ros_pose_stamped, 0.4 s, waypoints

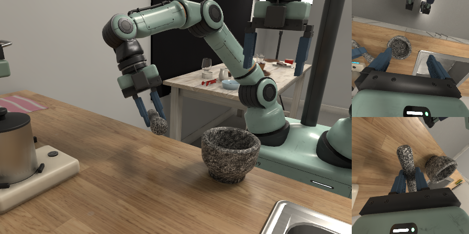R 393 -279 104, -2 47 -88, -72 61 34, 27. L 294 -48 252, 0 0 -100, 0 100 0, 94. Camera 874 101 351, -78 -51 -37, -56 82 4
right_pose: {position: {x: 0.3931, y: -0.2792, z: 0.1038}, orientation: {x: -0.379, y: 0.893, z: 0.227, w: 0.087}}
right_gripper: {position: 0.0272}
left_pose: {position: {x: 0.2937, y: -0.0483, z: 0.2519}, orientation: {x: 0.000, y: 1.000, z: 0.000, w: 0.000}}
left_gripper: {position: 0.0940}

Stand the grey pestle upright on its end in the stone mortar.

right_pose: {position: {x: 0.3898, y: -0.2404, z: 0.1394}, orientation: {x: -0.110, y: 0.931, z: 0.347, w: 0.014}}
right_gripper: {position: 0.0171}
left_pose: {position: {x: 0.2934, y: -0.0483, z: 0.2520}, orientation: {x: 0.000, y: 1.000, z: 0.000, w: 0.000}}
